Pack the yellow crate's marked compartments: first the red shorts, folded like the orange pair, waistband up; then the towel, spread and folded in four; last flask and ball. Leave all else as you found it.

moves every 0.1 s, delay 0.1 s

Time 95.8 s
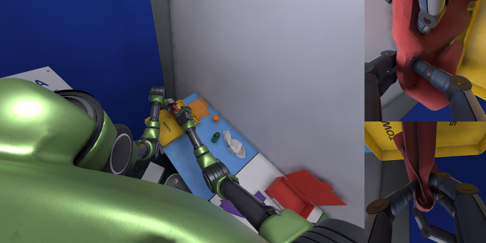C560 R491693385455572554423500436002t500487647i512506648m488507648e537644265 L479695397551577537438563454003t500492640i512472646m488471646e456651298

L498499495501502499500
R500497496 L499499496
R501498497499499499500
hold
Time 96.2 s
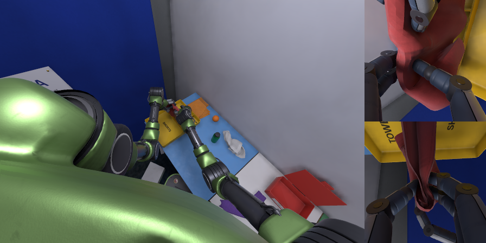C560 R491693384456574551424500435002t500487647i512506648m488508648e536644265 L478695396553577537437564456003t500492640i512472646m488471646e456651297

hold
hold
hold
hold
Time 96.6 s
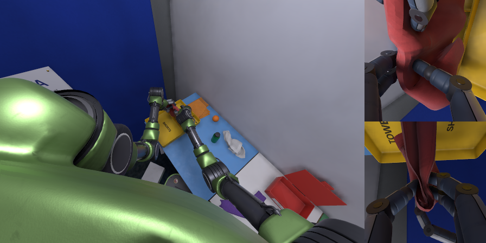C560 R491693384456575550425500434002t500487647i512506648m488508648e536644265 L478695395553577537437564456003t500492640i512472646m488471646e456651297

hold
hold
hold
hold
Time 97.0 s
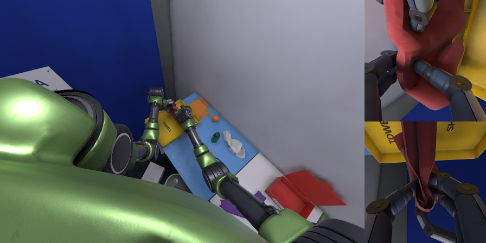C560 R491693384456575550425500434002t500487647i512506648m488508648e536644265 L478695395553577537437564456003t500492640i512472646m488471646e456651297

hold
hold
hold
hold
hold
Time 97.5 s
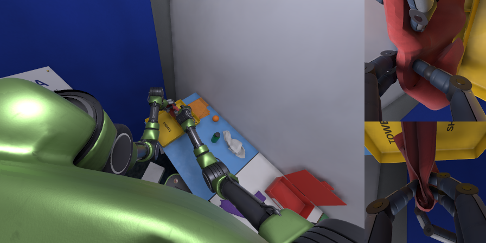C560 R491693384456574550425500434002t500487647i512506648m488508648e536644265 L478695395553577537437564456003t500492640i512472646m488471646e456651297

hold
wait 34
Lt500491495i500515496m500513497
Lt500496498i500510497m500509498
Lt500499501i500507499m500506499
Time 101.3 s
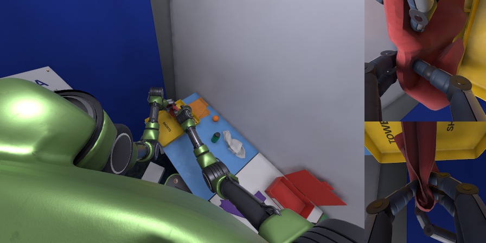C560 R491693384456574550425500434002t500487647i512506648m488508648e536644265 L478695395553577537437564456003t500492640i512472646m488471646e456651297

Lt500501501i500505499m500503499
Lt500502502i500504499m500502499
Lt500503502i500503500m500501500
Li500502500
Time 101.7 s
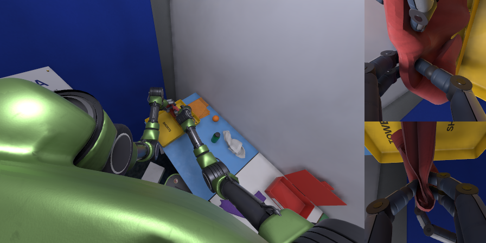C560 R491693384456574550425500434002t500487647i512506648m488508648e536644265 L478695395553577537437564456006t500495642i512472646m488471646e456651297

Lt500502501m500499500
Li500501500
Lt500501501
hold
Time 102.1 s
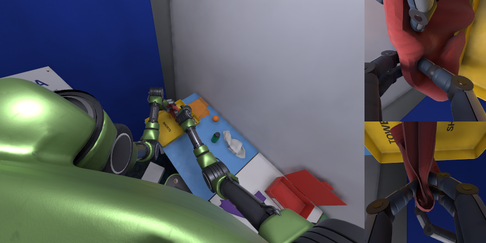C560 R491693384456575550425500434002t500487647i512506648m488508648e536644265 L478695395553577537437564456009t500498644i512472647m488471646e456651297

Lt500501500i500500499
hold
L499499500m500499500
L498499502
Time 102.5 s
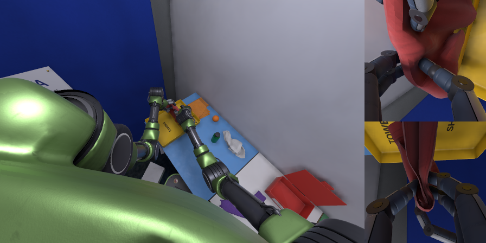C560 R491693384456575550425500434002t500487647i512506648m488508648e536644265 L478695395553577537437564456011t500500645i512472646m488470646e456651297

L497499503
L496499504
L496499504
L496499504
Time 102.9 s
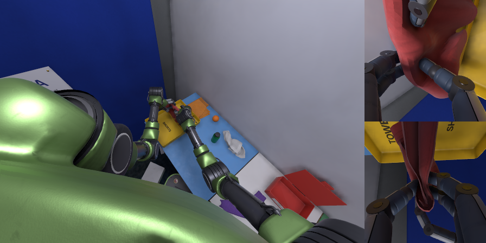C560 R491693384456575550425500434002t500487647i512506648m488508648e536644265 L477695397553577537437564456012t500500645i512472646m488470646e456651298

L496499504i500501500
L496499504
L496499504
L496500505
